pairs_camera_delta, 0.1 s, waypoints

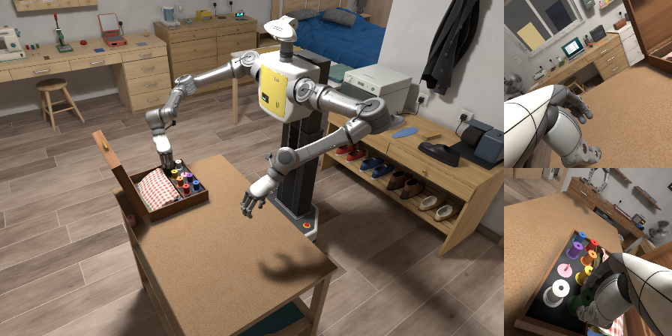R -411 -20 1638, -2 81 59, 40 55 -73, 22, tips 15 30 134, 25 68 136, 7 69 135, -11 63 131. L 5 152 1250, -13 80 59, 77 -29 56, 50, tips 13 -18 134, 25 -83 136, 7 -83 135, -11 -84 131. Base. Camera 1054, 2 -81 -59

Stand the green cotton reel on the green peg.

R: position x=+0 y=+4 z=+3 rotation rx=+0.0 ry=+0.4 rz=+0.0 grip=-14 thumb thumb_x=+1 thumb_y=+13 thumb_z=-4 index index_x=-1 index_y=-11 index_z=-4 middle middle_x=+0 middle_y=-2 middle_z=-1 ring ring_x=+0 ring_y=+0 ring_z=+0 | L: position x=+0 y=+0 z=+0 grip=-1 thumb thumb_x=+0 thumb_y=+0 thumb_z=+0 index index_x=+1 index_y=+0 index_z=+0 middle middle_x=+0 middle_y=-1 middle_z=+0 | base forward=+0 left=+0 turn_left=+0.0
